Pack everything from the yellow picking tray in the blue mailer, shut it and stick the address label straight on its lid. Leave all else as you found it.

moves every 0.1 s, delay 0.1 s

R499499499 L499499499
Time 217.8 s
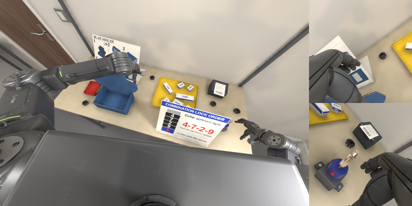C562 R624652283500600500512500599080t513490603i518589604m503589605r489590602l476588586e587606196 L475612349500600500488500401081t513510603i518411604m503411605r489410602l476412586e399569301 E507563

R501495498
R504488496
R508477492
R512467489
R513464488
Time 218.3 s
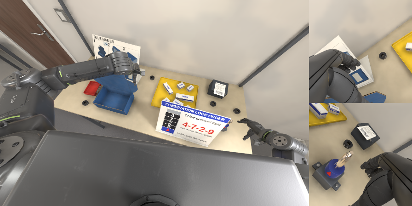C562 R626646282500600500512500599080t513490603i518589604m503589605r489590602l476588586e589603194 L475612349500600500488500401081t513510603i518411604m503411605r489410602l476412586e399569301 E507563

R511468490
R508478493
R504488496 L500500499
hold
hold
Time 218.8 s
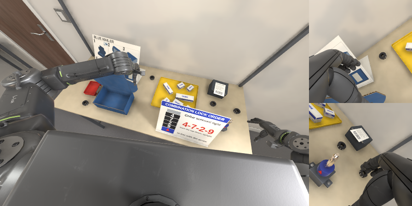C562 R630637279500600500512500599080t513490603i518589604m503589605r489590602l476588586e592600192 L475612349500600500488500401081t513510603i518411604m503411605r489410602l476412586e399569301 E507563

hold
hold
hold
R499499498
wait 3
R499499500
R496497506501499500500
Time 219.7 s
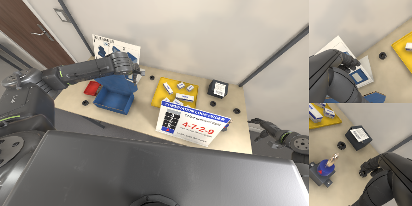C562 R630637279500600500512500599080t513490603i518589604m503589605r489590602l476588586e591600192 L475612349500600500488500401081t513510603i518411604m503411605r489410602l476412586e400569301 E507563

R490493520504497501500
R481486540508494503500
R471476560511490505500
R460465576514486506500
R450452586516483506500e531500556
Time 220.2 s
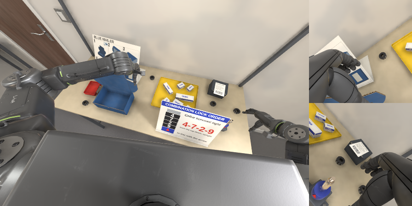C562 R621630298495599510502490599080t513490603i518589604m503589605r489590602l476588586e597602203 L475612349500600500488500401081t513510603i518411604m503411605r489410602l476412586e400569301 E507563

R442440588517481505500e535492563
R437430582516480504500e537483567
R436424571514480503500e536474567
R440423557512481501500e534464563
R447427543510484500500e532456555
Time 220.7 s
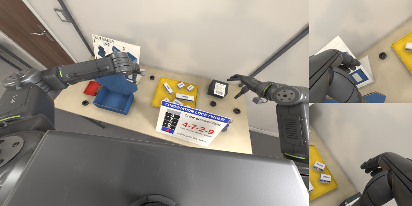C562 R596602332485595527476470592080t513490603i518589604m503590605r489590602l476588586e612594229 L475612349500600500488500401081t513510603i518411604m503411605r489410602l476412586e399569301 E507563

R457433530507487498500e529451544
R468441519505491498500e525449533
R479449510503495497500e520450523
R488459504e516455513
R495467501501500498500e512463507
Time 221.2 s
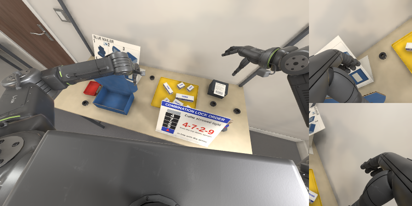C562 R583579341485594531463466587080t513490603i518589604m503590605r489590602l476588586e623573243 L475612349500600500488500401081t513510603i518411604m503411605r489410602l476412586e399569301 E507563

R499476499e509471502
R500483498e506480500
R500491498
hold
hold
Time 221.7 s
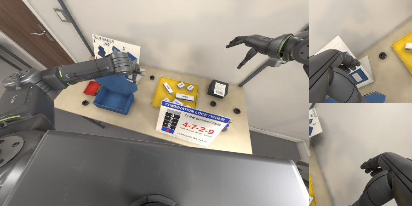C562 R583572341486594531463466587080t513490603i518589604m503590605r489590602l476588586e626565243 L475612349500600500488500401081t513510603i518411604m503411605r489410602l476412586e399569301 E507563

hold
B501499499
B504496491
B511490477
B518482462
B523476449
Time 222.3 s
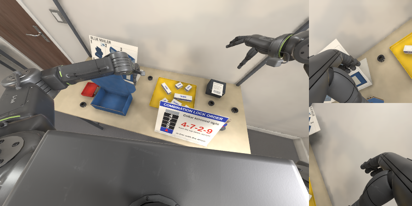C562 R584571342487594531463466586080t513490603i518589604m503590605r489590602l476588586e630565244 L475612350500600500488500401081t513510603i518411604m503411605r489410602l476412586e405569305 E507563

B527471439
B531468433
B532467431
B531467431
B528469436
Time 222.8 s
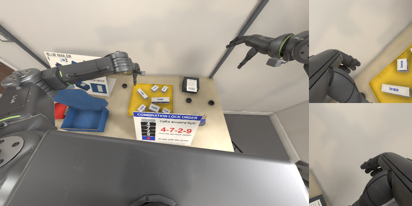C562 R583572341486594531463466587080t513490603i518589604m503590605r489590602l476588586e628564240 L475612349500600499488499401081t513510603i518411604m503411605r489410602l476412586e403569304 E507563

B525473444
B520479455
B515486468
B508493484
hold
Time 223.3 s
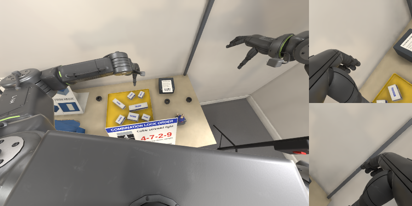C562 R582572341486594531463466587080t513490603i518589604m503590605r489590602l476588586e624564242 L474612348499600500488500401081t513510603i518411604m503411605r489410602l476412586e397568300 E507563

hold
hold
hold
hold
hold
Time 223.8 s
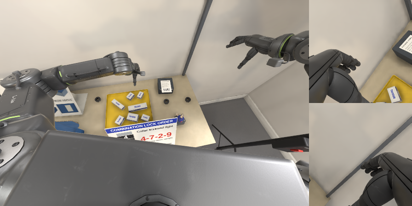C562 R583572341486594531463466587080t513490603i518589604m503590605r489590602l476588586e626565244 L475612349500600500488500401081t513510603i518411604m503411605r489410602l476412586e400569301 E507563

hold
hold
hold
E510499
E535497
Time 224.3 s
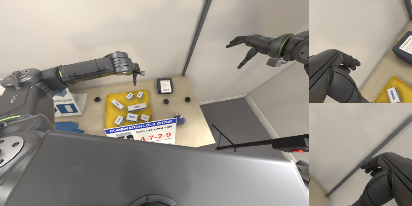C562 R583572341486594531463466587080t513490603i518589604m503590605r489590602l476588586e626565243 L475612349500600500488500401081t513510603i518411604m503411605r489410602l476412586e400569301 E507563

E568495
E596493
E608492
E600493
E573495
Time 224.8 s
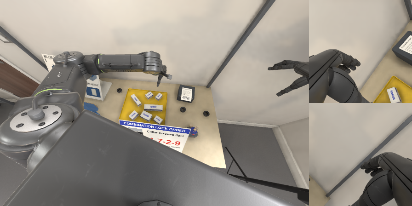C560 R619573297500594534502466594080t513490603i518589604m503590605r489590602l476588586e618565190 L524612348500600500448500414081t513510603i518411604m503411605r489410602l476412586e435569335 E531561

hold
hold
hold
hold
hold
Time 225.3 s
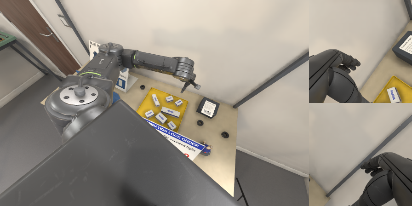C560 R630573272507594533520466592080t513490603i518589604m503590605r489590602l476588586e608565168 L546613341500600500433500426081t513510603i518411604m503411605r489410602l476412586e456569345 E542560

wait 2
L495513496500497500500t500495501i500505501m500506500r500506500l500504502e501500500
L490527493500494500500t500489501i500511501m500511500r500511500l500508504e500497501
L484544489500490500500t500489501i500513501m500512500r500512500l500508504e500498501
L480554488500488499500t500495500i500503500m500499500r500506500l500504502e501506498
L477561486500486500500t500490500i500504500m500502500r500505500l501505502e501518495
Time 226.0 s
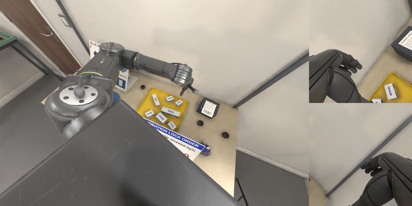C560 R630573272507594533520466592080t513490603i518589604m503590605r489590602l476588586e608565168 L542623339500600500439500421065t513500605i518423606m503422605r490421602l476420590e456569345 E542560

L476563485500486500500t500498500i500501500m500503500r500502500l501500500e501527491
L476564485500486500500t500497500i500504500r500503500l500503501e502532488
L477562485500486500500m500505500e502533486
L480556486500488500500t500488500i500505500m500502500e503530486
L483546489501490499500t499500500i500501500m500502500e502525488
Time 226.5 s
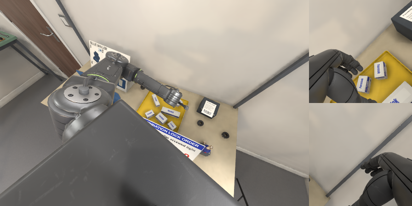C560 R630573272507594533520466592080t513490603i518589604m503590605r489590602l476588586e608565168 L533649333500600500456499410057t513495605i518426606m503425605r490425602l477424591e457582341 E542560

L489529492501493499500t500502500
Li500498500
L497504498500499500500
hold
hold
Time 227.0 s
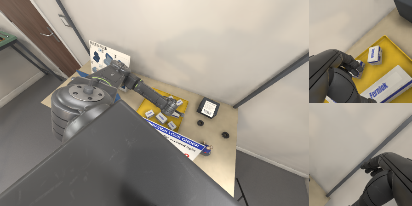C560 R630573272507594533520466592080t513490603i518589604m503590605r489590602l476588586e608566168 L530659331500600500463500407056t513494605i518426606m503426605r490425602l477424591e457586339 E542560

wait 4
L498499500
hold
hold
L499499499
hold
hold
L499507499
L499516500
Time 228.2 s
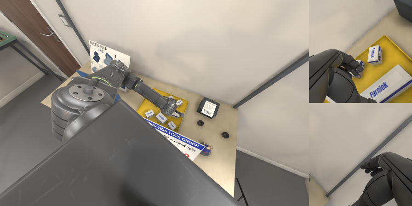C560 R630573272507594533520466592080t513490603i518589604m503590605r489590602l476588586e608566168 L530659331500600500463500407056t513495605i518426606m503426605r490425602l477424591e457586338 E542560

L499526500
L499532500
L499533499
L499531499
L499524499e508509494
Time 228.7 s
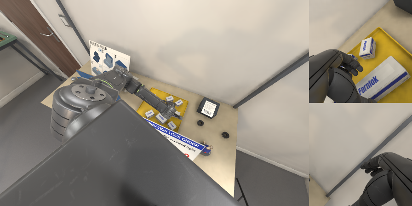C560 R630573272507594533520466592080t513490603i518589604m503590605r489590602l476588586e608566168 L530673331500600500463500407056t513495605i518426606m503426605r490426602l476424591e459592335 E542560

L499516500
L499508500
hold
hold
hold
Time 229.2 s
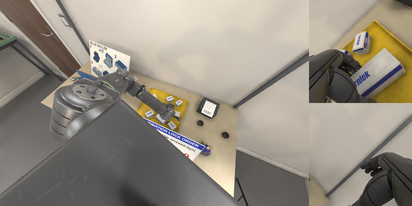C560 R630573272507594533520466592080t513490603i518589604m503590605r489590602l476588586e608566168 L530676331500600500463500407056t513495605i518426606m503426605r490426602l477424591e461593334 E542560

Lt500499500i500501500m500503500r500503500l500504500
Lt500496500i500504500m500505500r500505500l500507500
Lm500505500r500505500l500506500
Lt500496500i500504500m500505500r500505500l500506500
Lt500497500i500504500m500505500r500505500l500506500
Lt500496500i500504500m500505500r500505500l500506500
Lt500496500i500505500m500500499r500505500l500501500
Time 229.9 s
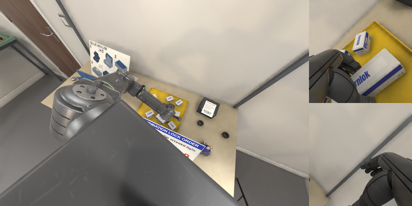C560 R630573272507594533520466592080t513490603i518589604m503590605r489590602l476588586e608566168 L530676331500600500463500407044t513490605i518432606m503433605r490433602l476435591e461593334 E542560

Lt500496500i500505500m500498500r500505500
Lt500496500i500506500r500501500
Lt500495500i500501500
Lt500494499i500504499m500502500r500501500l500501500
Lt501487497i500508498m500504499r500502499l500502500
Lt501482496i500511498m500506499r500503499
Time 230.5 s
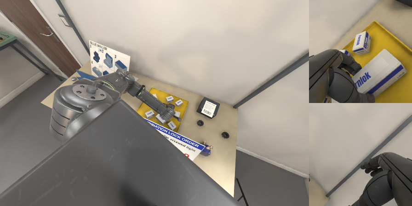C560 R630573272507594533520466592080t513490603i518589604m503590605r489590602l476588586e608565168 L530676331500600500463500407038t513485605i518436606m503433605r489436602l476435591e461593334 E542560

Lm500504499l501502500
Lt501482496i500512498m500504499
hold
Ll500501500
Li499512498
L499497500
L499487500
L499474500
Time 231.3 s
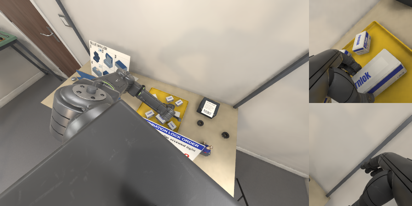C560 R630573272506594533520466592080t513490603i518589604m503590605r489590602l476588586e608565168 L530675331500600500463500407035t513484604i517437606m503436605r489437602l477437591e460593334 E542560

L500459498
L500449497e493479513
L505441492500503500500e504467519
L510438488500506500500e525445528
L514437483500509500500e543428529
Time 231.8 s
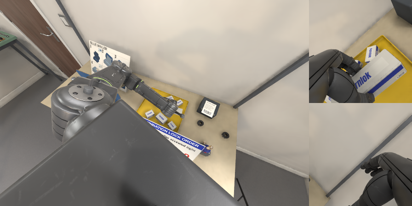C560 R630573272507594533520466592080t513490603i518589604m503590605r489590602l476588586e608565168 L533652328501600500459501409035t513484604i517437606m503436605r489437602l477437591e461582341 E542560

L516437480500510501500e549420524
L517437478500511501500e544423515
L517436476500511502500e539430506
L518436475500511501500e533433500
L518436475500511501500e532431493
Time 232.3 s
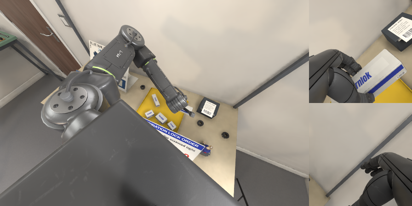C560 R629572272506594533520466592080t513490603i518589604m503590605r489590602l476588586e608565168 L539629319501600500447501415035t513484604i517437606m503436605r489437602l477437591e477551347 E542560

L517443478500511501500e527431489
L514452481500509501500e523436485
L509468488e515455487
L503482494500503500500e506475492
L500493498e502491497
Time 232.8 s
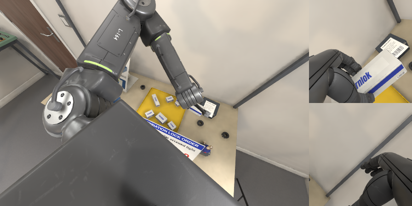C560 R629573272506594533520466592080t513490603i518589604m503590605r489590602l476588586e608565168 L545611313500600500438500422035t513484604i517437606m503436605r489437602l477437591e486529343 E542560

Le501497499
hold
hold
B499502502
B495510509
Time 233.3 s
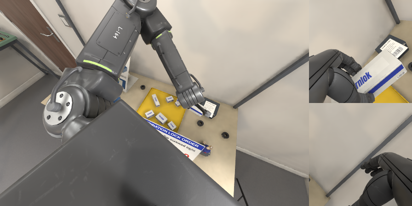C560 R629573272506594533520466592080t513490603i518589604m503590605r489590602l476588586e607565168 L545612312500600500437500422035t513484604i517437606m503436605r489437602l477437591e486529342 E542560

L497498500 B489521520
B483532531
Lt499482496l500502500 B478542540
B474549546
B471553550
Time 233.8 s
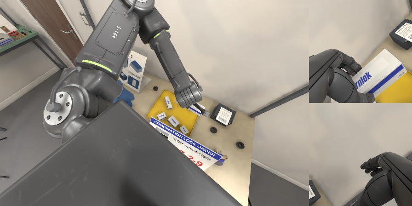C560 R628573273507594533520466592080t513490603i518589604m503590605r489590602l476588586e607565168 L544611313501600500437500422035t513484605i517437606m503436605r489437602l477438591e484529343 E542560

B470554552
B471553551
B473549547
B477542541
B482534533
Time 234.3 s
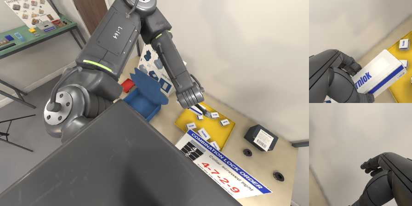C560 R630573272507594533520466592080t513490603i518589604m503590605r489590602l476588586e609565167 L545611312501600500437501422035t513484605i517437606m503436605r489437602l477438591e488529342 E542560

B487524523
B493512512
hold
hold
hold
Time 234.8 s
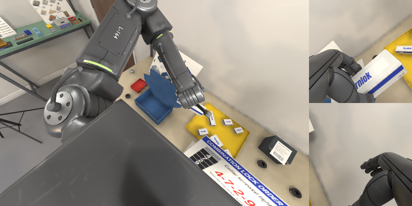C560 R630573272506594533520466592080t513490603i518589604m503590605r489590602l476588586e608566168 L546612312500600500437500422035t512484605i517437606m503436605r489437602l477438591e487529342 E542560

hold
hold
hold
hold
hold
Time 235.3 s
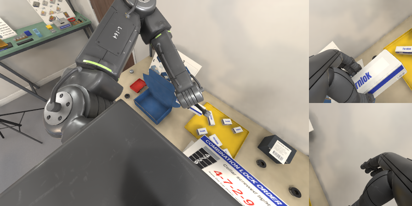C560 R630573272507594533520466592080t513490603i518589604m503590605r489590602l476588586e608565167 L545611312501600500437501422035t512484605i517437606m503436605r489437602l477438591e487529342 E542560

L499500499
L491506503500501500500
L479515508500502500500
L466526513500503500500
L458534517500503500500e466522512
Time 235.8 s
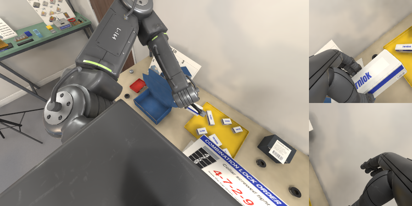C560 R629573272506594533520466592080t513490603i518589604m503590605r489590602l476588586e607565168 L540616315500600500436501423035t512484605i517437606m503436605r489437602l477438591e481532345 E542560

L454539518500503500500e455530513
L453540518500504500500e442541510
Re501502503 L453541518500504500500e430548505
L452541519500504500500e422548497
L452541519500504501500t501482496m500503500e423543489
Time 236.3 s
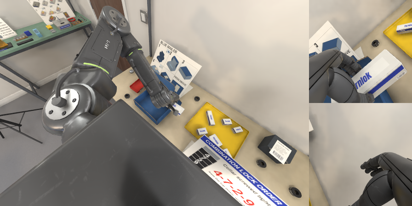C560 R630573272506594533520466592080t513490603i518589604m503590605r489590602l476588586e608565168 L521633323501600500431500427035t512484605i517437606m503436605r489437602l477438591e457549348 E542560

L451540520500504501500e427536481
L452540519500504500500e435528477
L453539519501503500500e443522475
L459535517501503500500e455515478
L466528514501503500500e467511481
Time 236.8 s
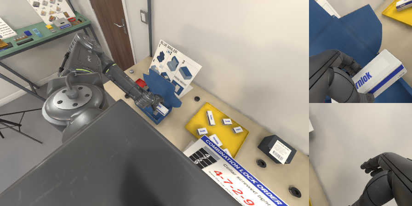C560 R630573272507594533520466592080t513490603i518589604m503590605r489590602l476588586e608566168 L503651331500600500428500431035t513484605i517437606m503436605r489437602l477438591e430562340 E542560

L478517509e480506488
hold
L496501501500500500500
hold
hold
hold
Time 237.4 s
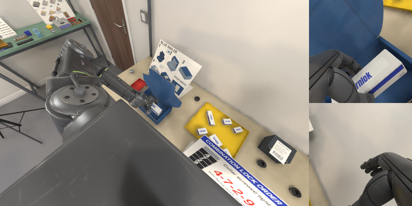C560 R630573272507594533520466592080t513490603i518589604m503590605r489590602l476588586e608566168 L497656334500600500426500432035t513484605i517437606m503436605r489437602l477438591e425563337 E542560

hold
L500504499500501500500
L501512499
L501522500500501500500
L500530500
L500535499
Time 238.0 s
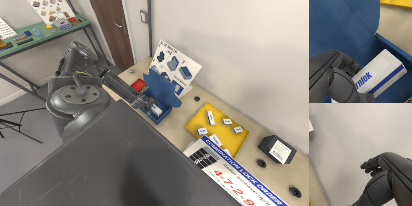C560 R630573272507594533520466592080t513490603i518589604m503590605r489590602l476588586e608566168 L498662334500600500426500433035t513484605i517437606m503436605r489437602l477438591e428567338 E542560

L499535499
L499530499
L499523499
L499515499
L499510498
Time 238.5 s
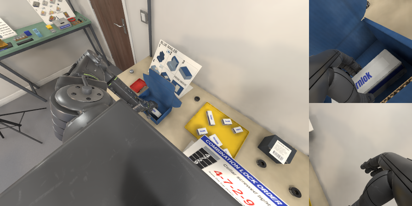C560 R630573272507594533520466592080t513490603i518589604m503590605r489590602l476588586e608566168 L497675334500600500426500433035t513484605i517437606m503436605r489437602l477438591e434575338 E542560

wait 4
L499500500t500491498i500506499m500502499r500501500
Lt500501500i500501500m500501500r500501500l500499500
Li500499500m500499500r500499500
Lt500501500i500498500m500498500r500498500l500498500
Lt500501500i500498500m500497500r500497500l500497500
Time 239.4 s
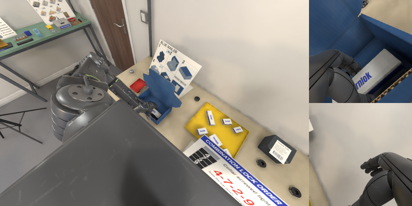C560 R630573272507594533520466592080t513490603i518589604m503590605r489590602l476588586e608566168 L497677334500600500426500433039t513487605i517435606m503435605r489436602l477437591e435576338 E542560

Lt500502500i500497500m500497500r500496500l500497500
Lt500504500i500496500m500497500r500496500l500493500
Lt500503500
Li500499500
hold
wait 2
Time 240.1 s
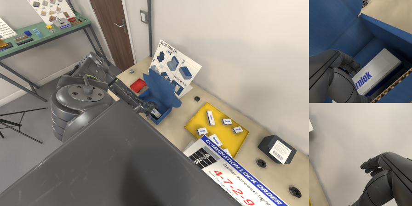C560 R630573273507594533520466592080t513490603i518589604m503590605r489590602l476588586e608566168 L497677334500600500426500433046t513490605i517431606m503432605r489431602l477429592e435576338 E542560

L500493499e500494502
L500482499e495487503
L499468499e488479502
L499456499e480473500
L504448497500501500500e479471499
L511445492500502500500e485475499
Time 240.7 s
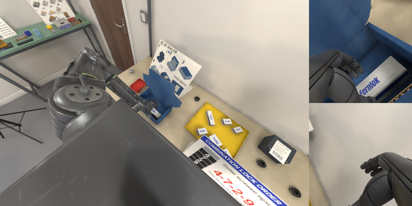C560 R630573272507594533520466592080t513490603i518589604m503590605r489590602l476588586e608566168 L497666334500600500426500433046t513490605i517431606m503432605r489431602l477429592e429567338 E542560

L522447485500504500500
L534452477500505500500
L543456472500506500500
L546458469499507500500
L548459470499508500500e543496518
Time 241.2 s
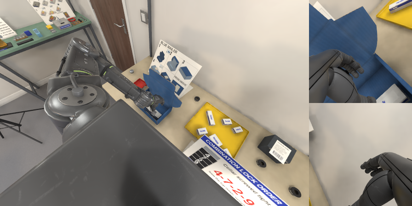C560 R630573273507594533520466592080t513490603i518589604m503590605r489590602l476588586e608566168 L510645326500600501422500438046t513490605i517431606m503432605r489431602l477429592e434563341 E542560

L549459472500508500500e551494518
L551461479500508500500e554490516
L555464489500508500500e554487513
L556471505500509500500e546483510
L555478521500509499500e538482506
